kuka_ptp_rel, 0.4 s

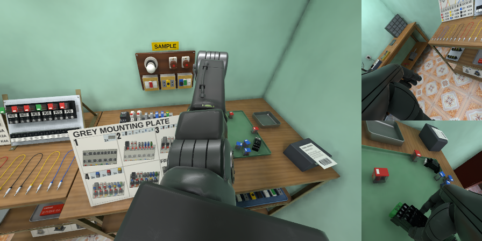R joints -18 104 -72 52 -25 71 -41, 41 -732 878, 10 -7 -99, -84 52 -12, 13, tips 13 20 104, 12 56 105, 6 36 54, -8 33 49, -18 34 44. L joints 140 61 -123 114 88 -68 52, 507 256 1161, 0 0 -100, -100 0 0, 81, tips 13 10 103, 18 -89 104, 3 -90 105, -11 -90 102, -24 -88 86. Torso joints 727. Base. Head -75 43. Camera 73 -82 1403, 19 -71 -68, -97 -26 0

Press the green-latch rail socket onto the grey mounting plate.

R: PTP_REL {A1 0.98, A2 6.57, A3 3.80, A4 12.97, A5 9.34, A6 -6.76, A7 24.33}
R: GRIP(0.4)
R: SET_middle({middle_x 0.0, middle_y 1.0, middle_z -0.5})
R: SET_ring({ring_x 0.0, ring_y 1.0, ring_z -1.6})
R: SET_little({little_x -0.3, little_y 1.0, little_z -0.6})
